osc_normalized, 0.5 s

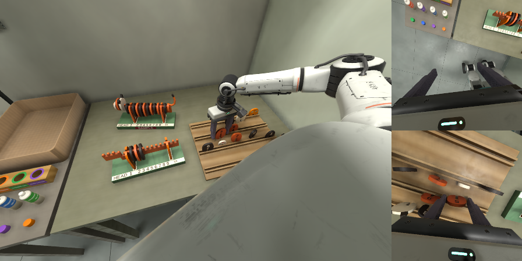R 414 -414 44, 0 0 -100, 22 98 0, 66. L 360 280 343, 0 0 -100, 0 -100 0, 128. Base. Head -38 49. Camera 131 -48 587, 51 -40 -76, -61 -79 0

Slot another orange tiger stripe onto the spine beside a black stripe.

[0.000, 0.000, 0.087, 0.000, 0.000, 0.000, 0.31, 0.000, 0.000, 0.000, 0.000, 0.000, 0.000, -1.00, 0.000, 0.000, 0.000, 0.000, 0.000]
